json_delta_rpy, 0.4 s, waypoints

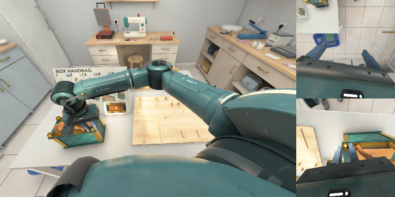R 429 64 151, 0 0 -100, 17 99 0, 20. L 431 470 425, 1 -1 -100, -78 63 -1, 110. Base. Head -29 46. Camera 100 -39 583, 61 -34 -72, -49 -87 0

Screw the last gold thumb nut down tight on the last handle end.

{"right": {"position": {"x": -0.4, "y": -0.9, "z": 0.1}, "rotation": {"roll": -0.6, "pitch": 0.0, "yaw": -56.0}, "grip": 0.00}, "left": {"position": {"x": -0.5, "y": -0.4, "z": 0.2}}, "head": {"pan": 0.1, "tilt": 0.0}}
